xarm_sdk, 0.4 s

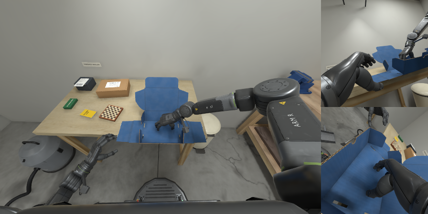R 425 -39 877, 10 0 -100, 3 100 0, 75, tips 14 4 125, 23 94 126, 6 94 125, -10 41 64, -22 39 59. L 311 245 910, 59 -69 -42, -55 3 -84, 70, tips 15 -4 125, 21 -90 126, 4 -88 125, -13 -89 122, -27 -88 109. Base. Head -1 48. Camera 66 1 1481, 67 -1 -74, -2 -100 0
right.set_servo_cartesian([424.6, -39.4, 877.5, 179.8, 5.6, 178.3])
right.set_gripper_position(664)
right.move_thumb(13.7, 4.2, 125.2)
right.move_index(23.0, 94.5, 125.6)
right.move_middle(5.9, 93.8, 125.2)
right.move_ring(-9.5, 40.9, 64.4)
right.move_little(-21.5, 39.0, 58.7)
left.set_servo_cartesian([310.8, 245.3, 910.2, -116.5, -21.1, -129.2])
left.set_gripper_position(620)
left.move_thumb(15.3, -4.1, 124.6)
left.move_index(21.2, -90.2, 125.6)
left.move_middle(3.9, -88.0, 125.4)
left.move_ring(-12.5, -89.2, 121.8)
left.move_little(-27.4, -87.7, 109.1)
base.move(0.0, 0.0, 0.0)
head.move(-1.0, 48.0)

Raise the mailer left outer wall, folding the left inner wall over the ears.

right.set_servo_cartesian([422.9, -43.6, 869.0, 180.1, 5.3, 178.4])
right.set_gripper_position(691)
right.move_thumb(15.4, 1.2, 124.8)
right.move_index(23.6, 93.7, 125.8)
right.move_middle(5.8, 93.6, 125.2)
right.move_ring(-9.5, 40.9, 63.8)
right.move_little(-21.4, 39.0, 58.8)
left.set_servo_cartesian([290.0, 231.5, 832.4, -100.3, -32.1, -124.1])
left.set_gripper_position(489)
left.move_thumb(15.8, -16.7, 124.6)
left.move_index(21.1, -83.0, 125.7)
left.move_middle(3.9, -82.9, 125.4)
left.move_ring(-12.5, -85.2, 121.8)
left.move_little(-27.4, -87.0, 109.2)
base.move(0.0, -0.1, 0.0)
